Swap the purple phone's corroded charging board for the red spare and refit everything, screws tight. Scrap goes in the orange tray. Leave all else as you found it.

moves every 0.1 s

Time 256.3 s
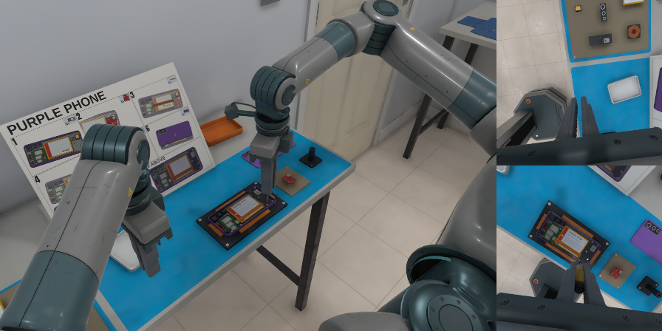C541 R510656407500600500545500589014e573580463 L455645345500600500430500571009e453600263

R501498500500570501500
R501499500500572500500e502482493
R501499500499573500500
R502500500499573500500
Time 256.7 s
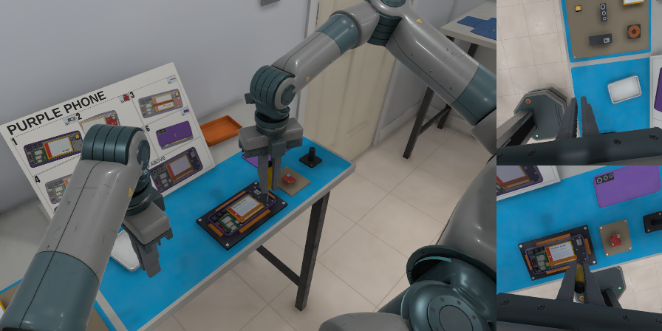C541 R510656407500600500597500523014e574573461 L455645345500600500430500571009e453600263

R502499500500573501500e502479490
R502499500500573500500
R501499500500574500500
R501499500500574500500e501477486
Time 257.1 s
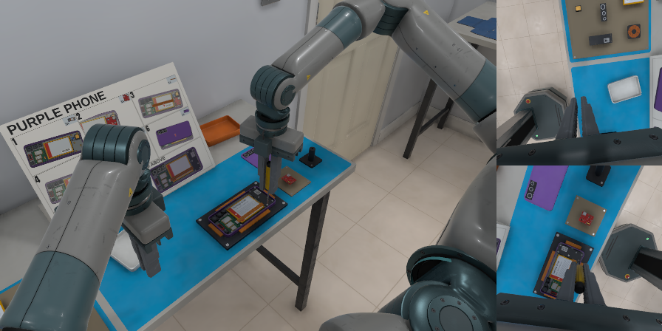C541 R510656406500600500579500439014e575566457 L455645345500600500430500571009e453600263

R501499500500574501500
R501499500500573501500
R502499499500573500500e500474480
R502499500500573500500
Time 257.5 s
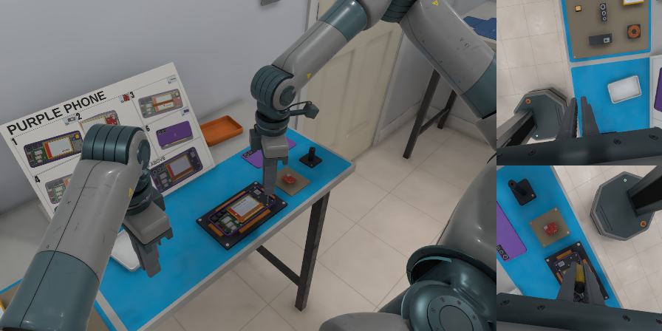C541 R510656406500600500502500400014e576557451 L455645345500600500430500571009e453600263

R501499500500574500500
R501499500500574500500
R501499500500574500500e498473469
R501499500500573500500
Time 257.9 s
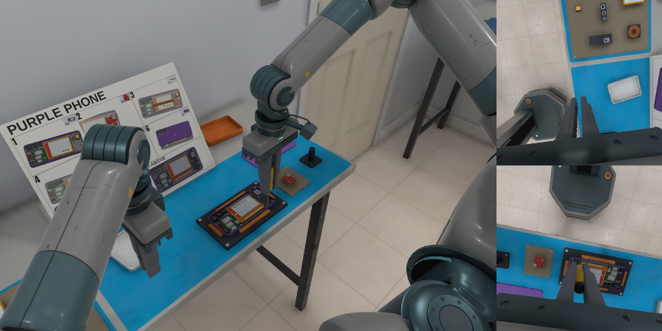C541 R510656406500600499423500436014e576547442 L455645345500600500430500571009e453600263

R501499500500573500500
R502499500500573500500
R502499500500574500500
R502499501501574500500
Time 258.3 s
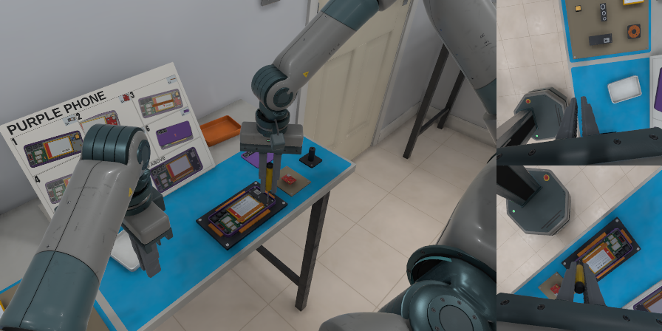C541 R510656406500600499402500520014e575538429 L455645345500600500430500571009e453600263

R501501501501562500500
R501504500501538500500
R501506500500505500500
R502505500500470500500e497516526
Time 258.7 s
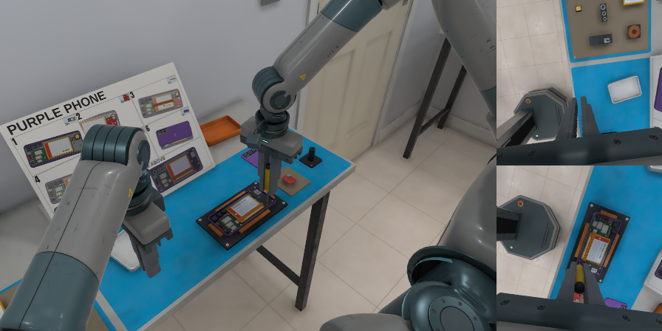C541 R510657406500600501416500555014e574534419 L455645344500600500430500571009e453600263

R502505500499444500500e500527547
R502505501499430500500e501532554
R501505501499426499500
R501505500499425499500
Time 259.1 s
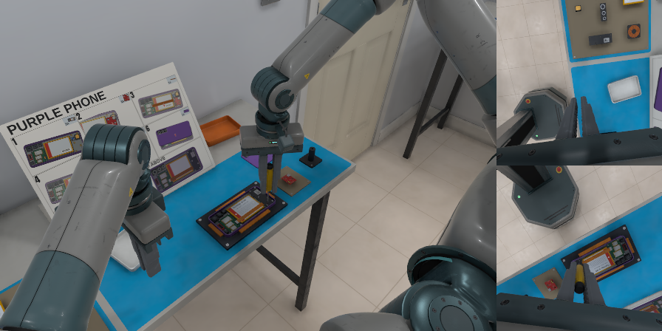C541 R510657406500600501402500478014e575541434 L455645345500600500430500571009e453600263

R501505500499424500500
R502505500499424500500
R502505500498425500500
R502505500498425500500e498534529
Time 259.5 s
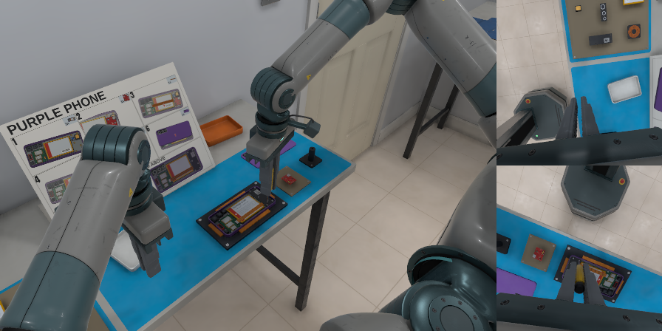C541 R510657406500600501456501410014e575551446 L455645345500600500430500571009e453600263

R501505500499425499500
R501505500499424500500
R501505500499424500500
R502505500499425500500e497532520
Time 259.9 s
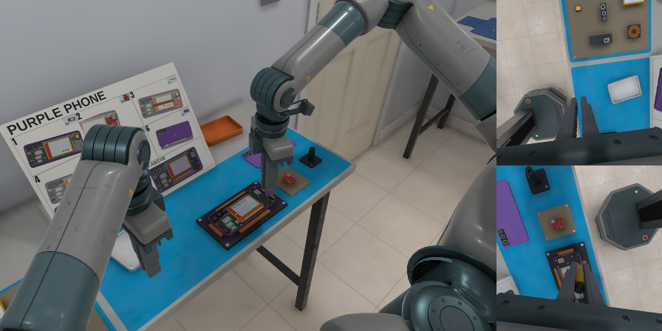C541 R510657406500600501543501410014e575561454 L455645345500600500430500571009e453600263

R502505500499425500500e497530517
R501505500499425500500e497529515
R501505500499425499500e496530514
R501505500499426499500e496529513
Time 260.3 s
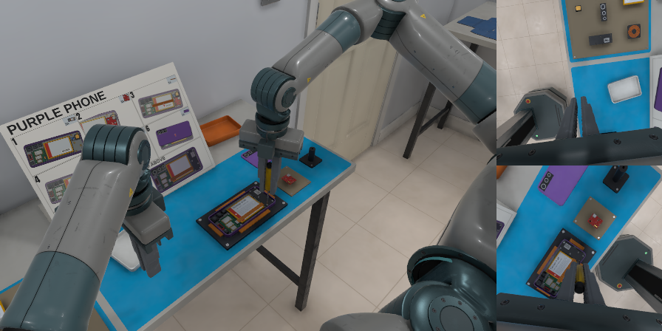C541 R510657407500600501597500477014e574569458 L455645345500600500430500571009e453600263

R501505500499427499500e497527512
R502505500499428500500e497525510
R502505500499429500500
R502505500499429500500
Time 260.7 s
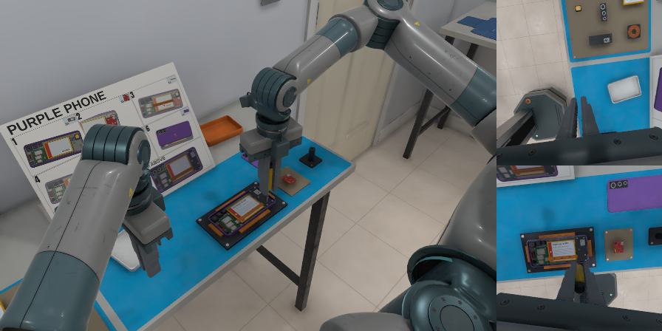C541 R510657407499600501581500558014e574576461 L455645345500600500430500571009e453600263

R501505500499428499500
R501505500500428499500e496523506
R501505500500432499500e497520505
R502505500499452500500e499514504
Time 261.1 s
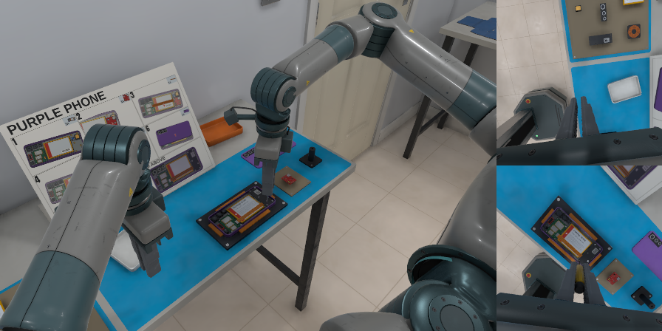C541 R510657406500600501512499599014e573582463 L455645345500600500430500571009e453600263

R502505500499475500500e499511503
hold
hold
hold
R501501500
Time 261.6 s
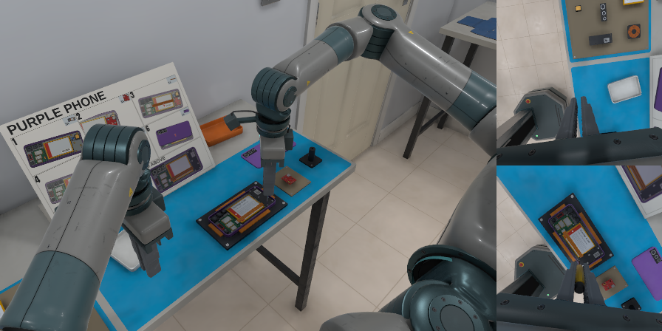C541 R510657406500600501500499600014e573583464 L455645345500600500430500571009e453600263

R501497500499505500500
R501496500499524500500
R502496501500547500500
R502497501500562500500e502484495
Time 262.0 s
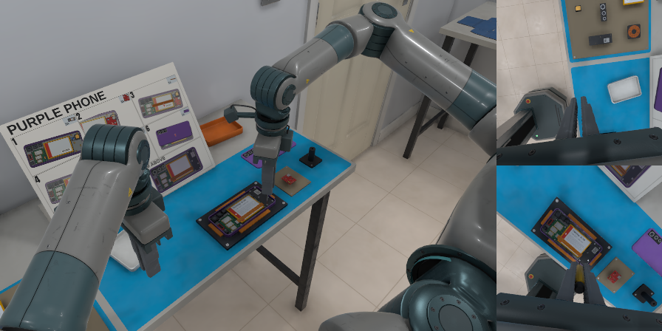C541 R510656406500600500534500594014e573582463 L455645345500600500430500571009e453600263

R502498501500568500500
R501499500500570500500
R501499500500570500500
R501499500500571501500e502481493
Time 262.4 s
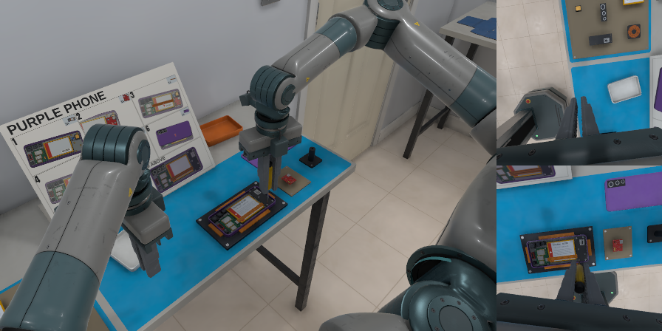C541 R510656407501600500593500537014e574576461 L455645345500600500430500571009e453600263

R501499500500572501500
R502499500500573501500
R502499500500573500500e501479489
R501499500500574500500
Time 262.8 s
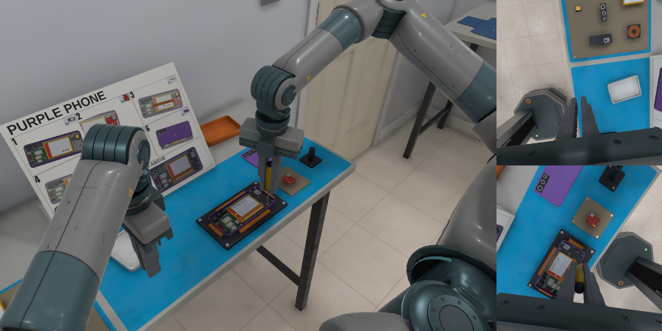C541 R510656407500600500588500452014e575569458 L455645345500600500430500571009e453600263

R501499500500574500500e501475485
R501499500500574501500
R502499500500573501500
R502499500500573501500e501475481
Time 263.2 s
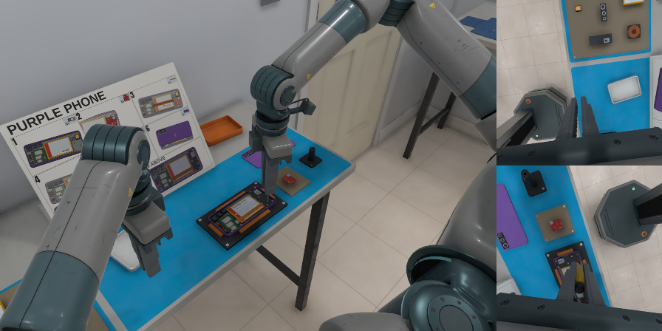C541 R510656406500600500518500402014e576560453 L455645345500600500430500571009e453600263

R502499500500573500500
R501499500500574500500
R501499500500574500500e499473473
R501499500500574500500
